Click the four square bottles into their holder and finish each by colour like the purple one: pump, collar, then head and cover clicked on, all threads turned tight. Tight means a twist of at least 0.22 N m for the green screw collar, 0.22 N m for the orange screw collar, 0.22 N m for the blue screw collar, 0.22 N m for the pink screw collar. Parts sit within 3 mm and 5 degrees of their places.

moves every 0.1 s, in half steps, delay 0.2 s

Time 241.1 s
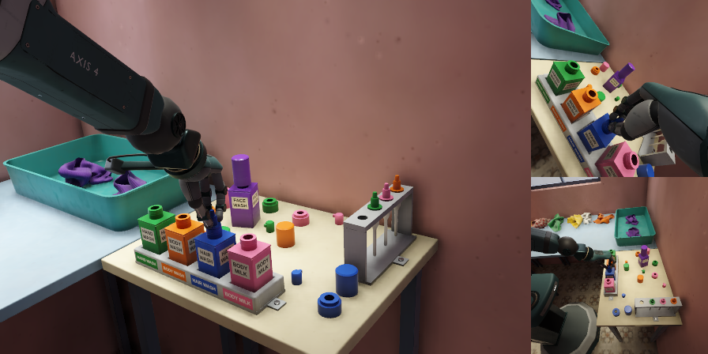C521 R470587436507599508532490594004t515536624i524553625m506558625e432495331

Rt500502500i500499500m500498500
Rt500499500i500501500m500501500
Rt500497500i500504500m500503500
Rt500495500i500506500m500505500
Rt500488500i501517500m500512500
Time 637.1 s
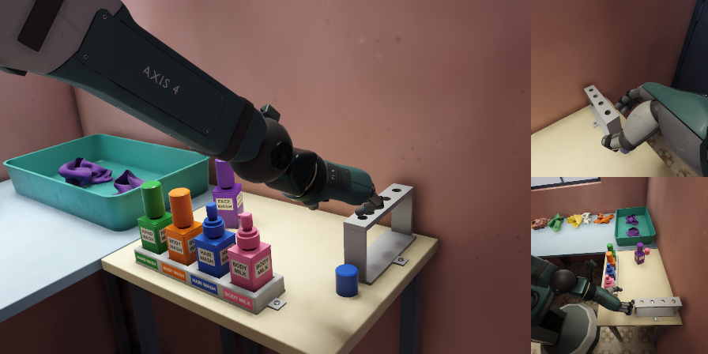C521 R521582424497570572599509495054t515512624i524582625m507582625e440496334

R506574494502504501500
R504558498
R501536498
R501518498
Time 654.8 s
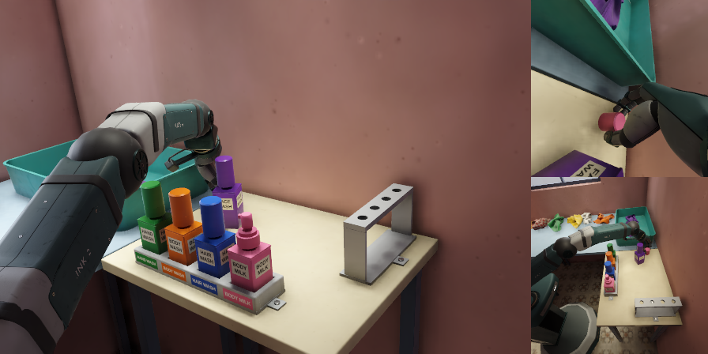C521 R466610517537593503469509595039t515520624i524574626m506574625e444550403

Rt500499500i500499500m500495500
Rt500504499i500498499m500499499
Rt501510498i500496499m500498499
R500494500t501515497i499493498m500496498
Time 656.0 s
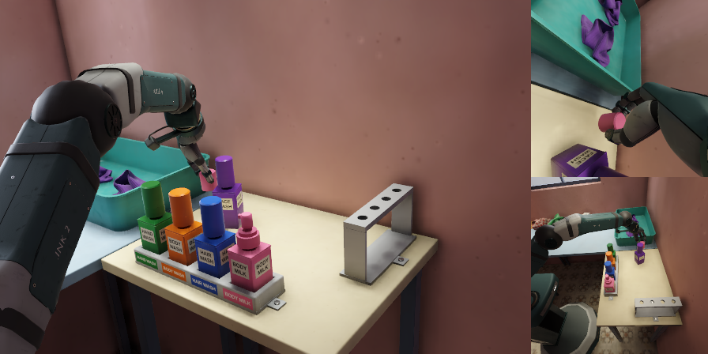C521 R458594508536593504467508594029t515524624i524568625m506568625e439530393

R515452407501508503500
R531452411499512502500
R540452412498512503500
R545452412499514502500
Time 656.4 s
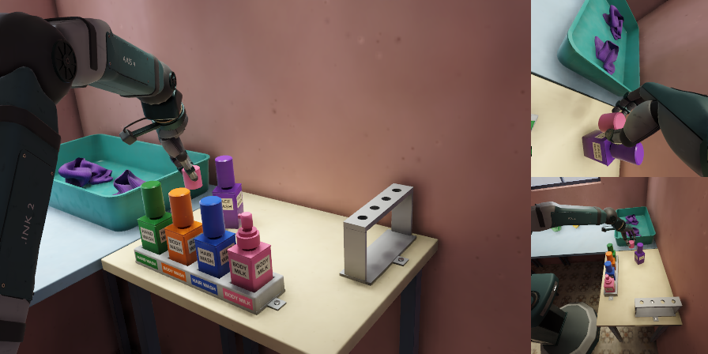C521 R454586491535593505467508594029t515524624i524568625m506568625e437512375

R548450412499514502500
R548450412499514502500
R546452413499516502500
R548450412498516503500
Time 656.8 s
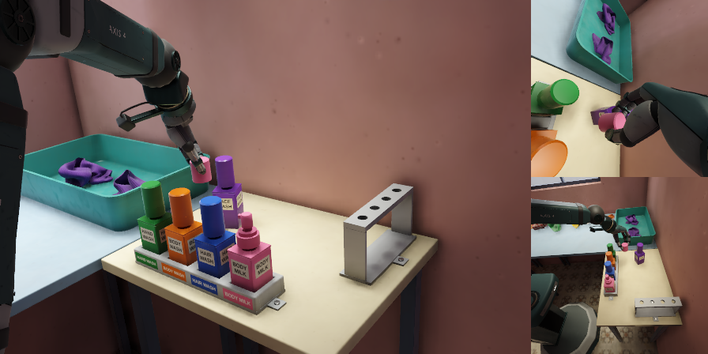C521 R462575472534594503476506597029t515524624i524568625m506568625e437502357

R548450412498518503500
R548452412499518502500
R550456411499518502500
R550464411499520502500
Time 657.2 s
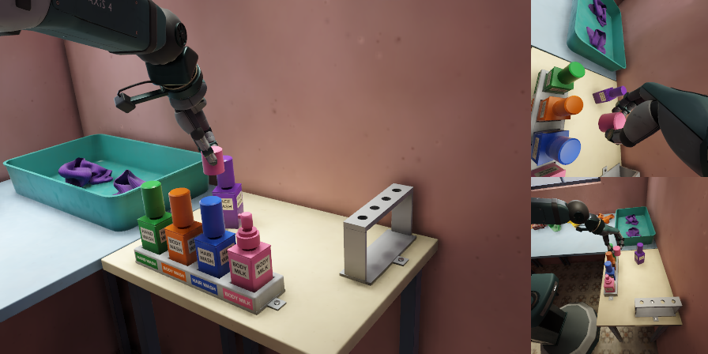C521 R472563450532595498489506599029t515524624i524568625m506568625e435496340

R545494419499520502500
R540526431499516502500
R530552453500512500500
R519564474
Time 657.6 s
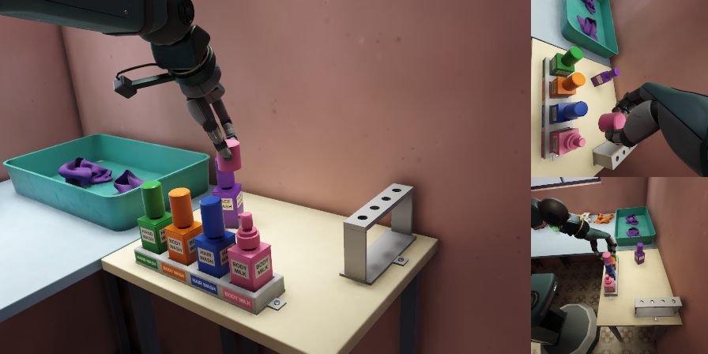C521 R481557431531595494502505600029t515524624i524568625m506568625e430495326

R509550489
R505530496
R503514499t502513497m500494498
hold
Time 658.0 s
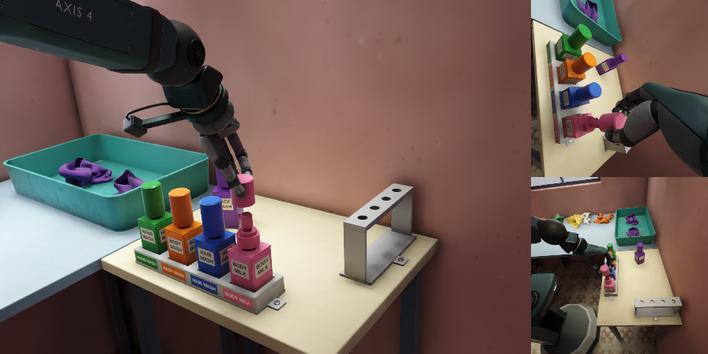C521 R484569425531595493508505600029t515524624i524568625m506568625e429495324

hold
R501500498
hold
R500500500
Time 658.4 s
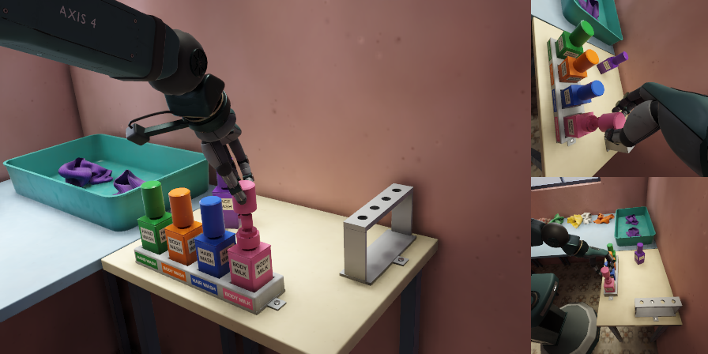C521 R485571424531595493508505600029t516524624i524568625m507568625e430495324

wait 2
R500504500498498499500
R499508502
R499514502498498499500
R500520500
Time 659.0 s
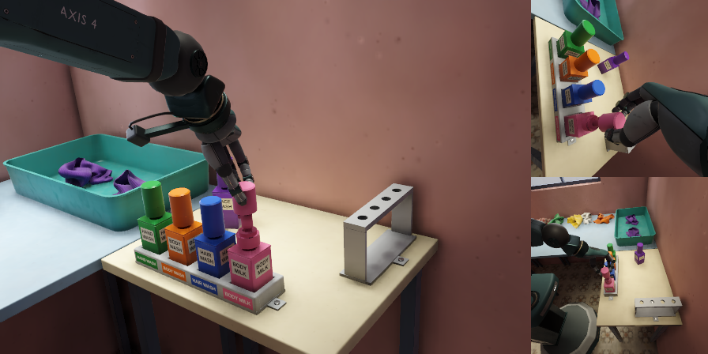C521 R485571424531595492507506600029t516524624i524568625m507568625e430495324

R500522500
R500522500
R500522500
R500522500
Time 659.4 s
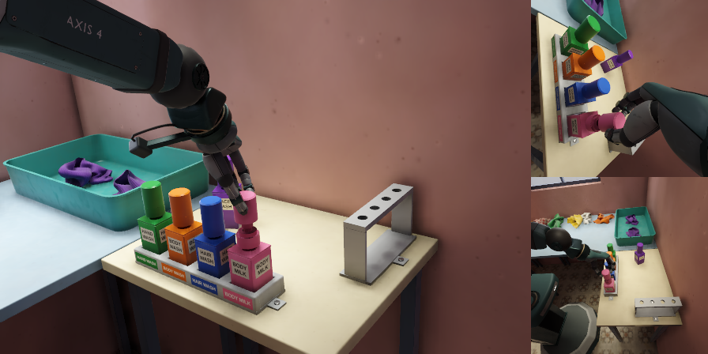C521 R485576425531595492506506600029t516524624i524568625m507568625e430495326

R500522500
R500520500
R500512500
hold
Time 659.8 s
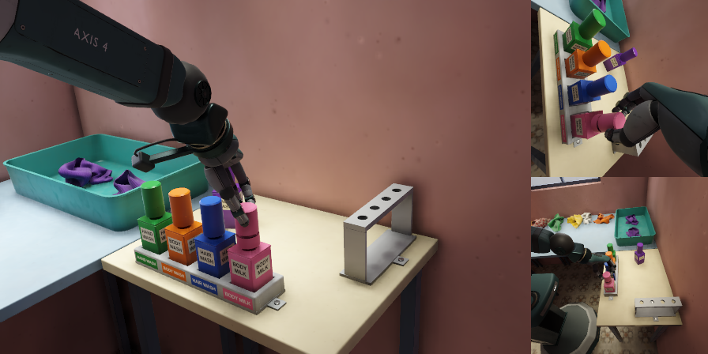C521 R485581425531595492506506600029t516524624i524568625m507568625e431495327

hold
Rt501507499i499496499m500497499
Rt501500500i500500501m500500501
Rt500498500i500502500m500502500
Rt500496500i500504500m500504500
Rt500494500i500508499m500507499
Rm500506500
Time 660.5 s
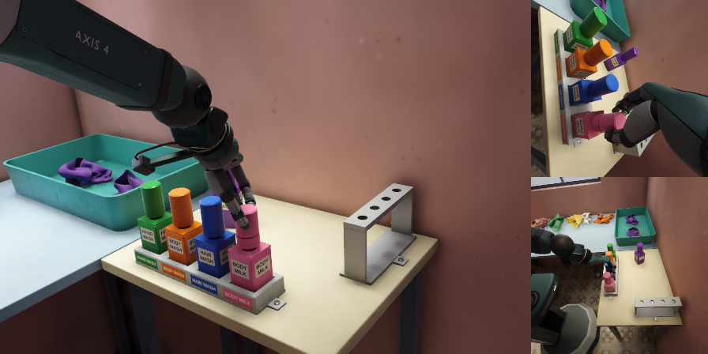C521 R485581425531595492506506600032t515522624i524569626m507569625e432495328

Rt500498500
Ri500501500
R500486500499502502500
R502464501501504503500
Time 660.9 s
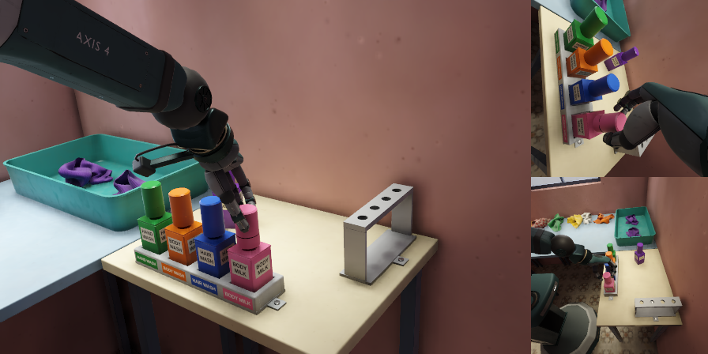C521 R485582425531595492506506600044t515517624i524577625m507576625e432495328

R506448506505512508500
R510444511507524514500
R513456513510532518500
R515474514512536522500
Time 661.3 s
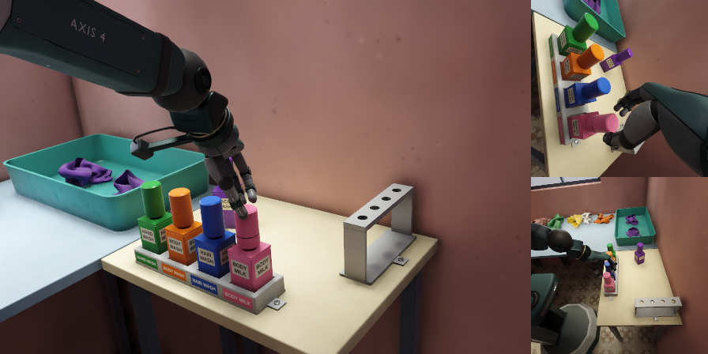C521 R485575425528596492511505599044t515517624i524576625m507576625e431495326

R516488515512538522500
R518500516512538522500
R513514513511532519500
R509526508507520512500
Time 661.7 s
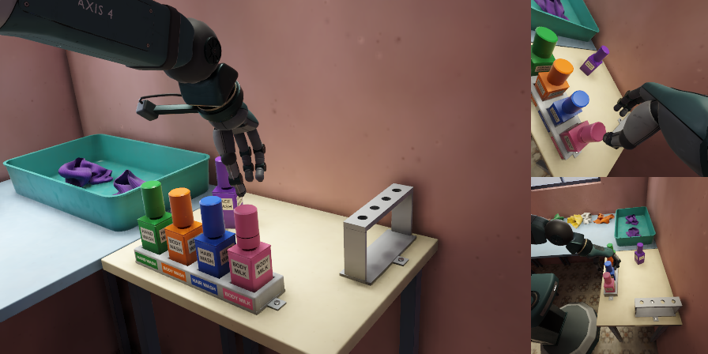C521 R487568428511599495536501593044t515517624i524576625m507576625e432495328

R505528503504510505500
R502522501
R501518498
R501522498500500500500
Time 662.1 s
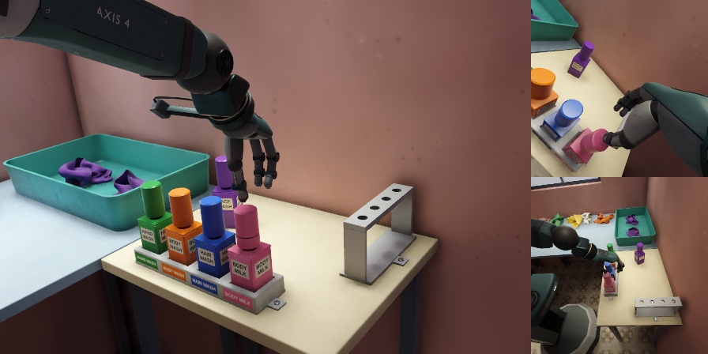C521 R489573431500600500551500586044t515517624i524576625m507576625e434495331

R501524498
R501530498
R501534498
Rt500501501
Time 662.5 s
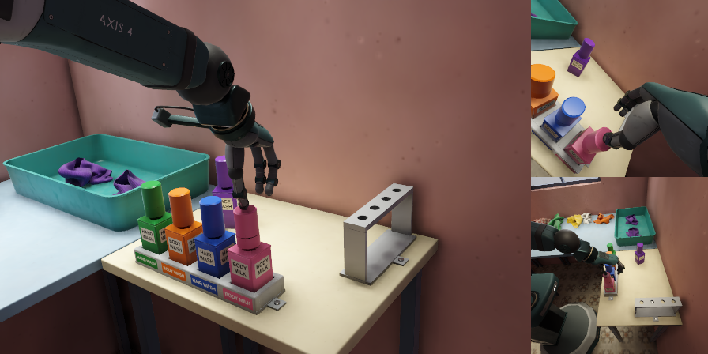C521 R489575431500600500552500586045t516517624i524576625m507576625e434495332

R500526500
R502516501
R502504501
R503490499t501500501
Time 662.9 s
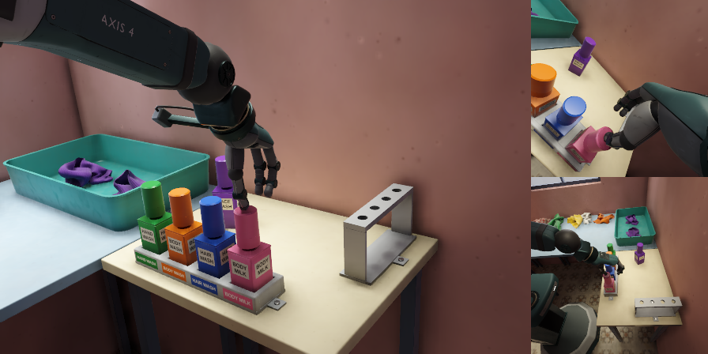C521 R489576431499600499552502586043t514518624i524576625m507576625e435495333

R498476492t501500501
R488462478
R483476470
R482506472t500500499
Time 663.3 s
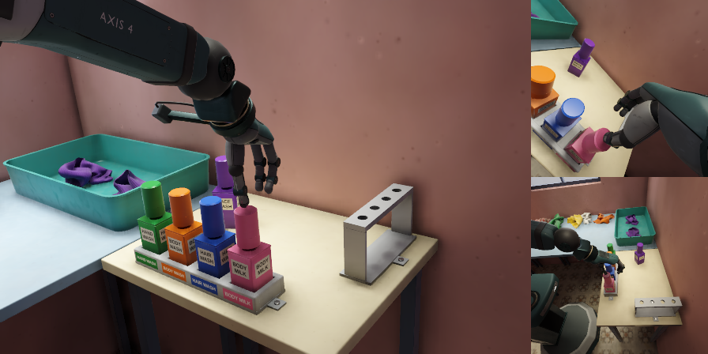C521 R489573430500600499551501586044t515517625i524576625m507576625e434495331

R489536481
R495550490
R498546496
R500532500
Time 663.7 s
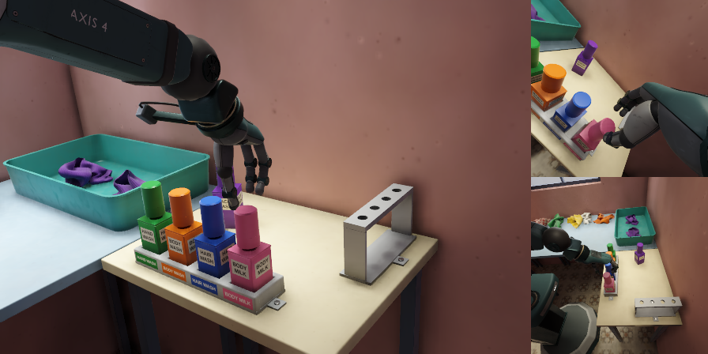C521 R485574425500600500551500586044t515518624i524576625m507576625e430495326

R500518500
R500508500
R500502500
hold
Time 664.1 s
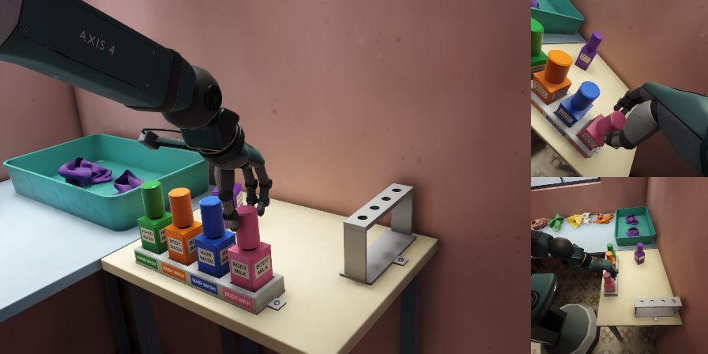C521 R485581424500600500551500586044t515517624i524576625m507576625e432495327

hold
Rt500505500i499495500m500495500
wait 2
Rt500504500i500496500m500495500
Ri500496500
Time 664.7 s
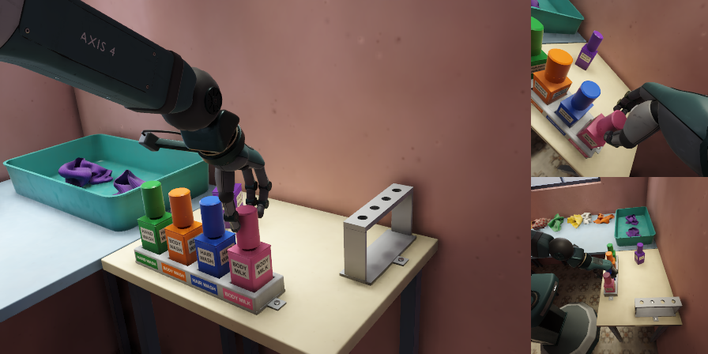C521 R485581424500600500551500586037t515521624i524573625m507573625e432495327

Rt500503500i500496500m500501500
Rt500501500i500501500m500499500
Ri500501500
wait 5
R500498500
R500496500
R500496500
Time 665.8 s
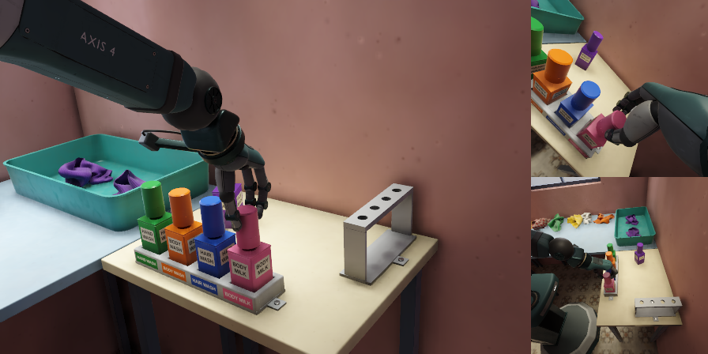C521 R485581424500600500551500586033t515523624i524571625m507570626e432495327

R500496500
hold
hold
hold
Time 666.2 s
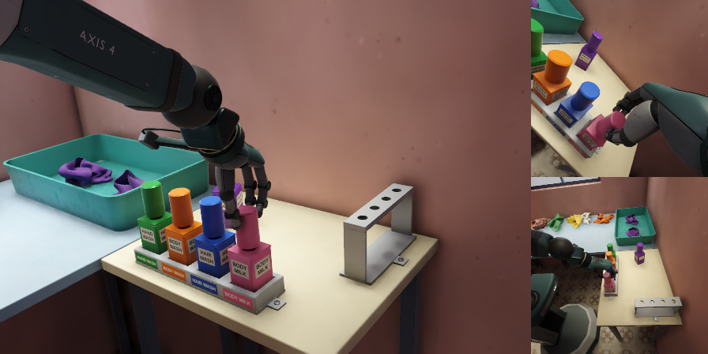C521 R485581424500600500551500586033t515523624i524571625m507571626e432495327

Rt500501500m500499500
Rt500501500m500501500
Rt500498500i500502500m500502500
Rt500495500i500505500m500504500
Rt500494500i500505500m500506500
Rt500496500m500504500
Rm500502499
hold
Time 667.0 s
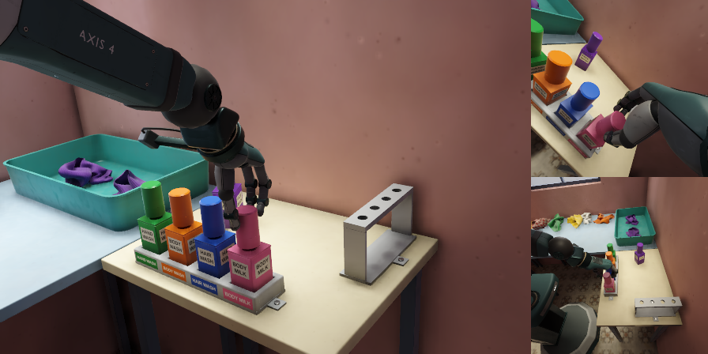C521 R485581424500600500551500586041t515519625i524575625m507575626e431495327

R500486500
R497462501
R487440506503496499500
R474428511505492496500
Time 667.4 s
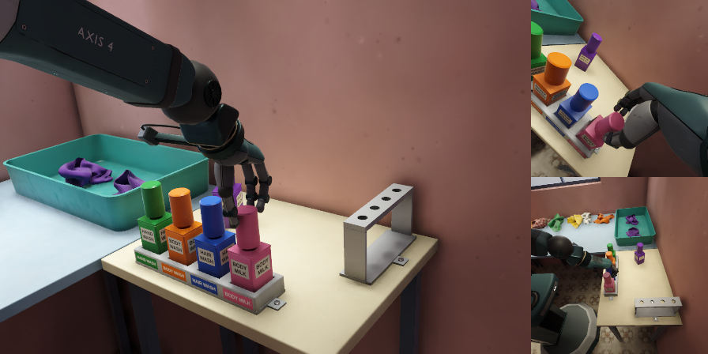C521 R485578424500600500551500586044t515517625i524576625m507577625e431495327

R459426519508488495500
R446430525509486497500
R443444525509486497500
R449460524509486497500
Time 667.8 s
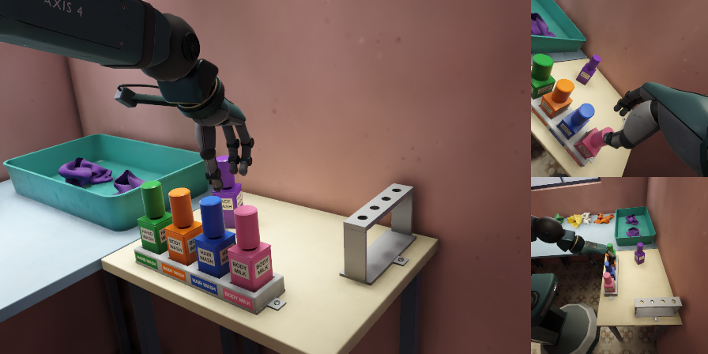C521 R479563428503600505545495589044t515517625i524576625m507577625e428495321

R462478518507490497500
R476494511506494499500
R487502506
hold
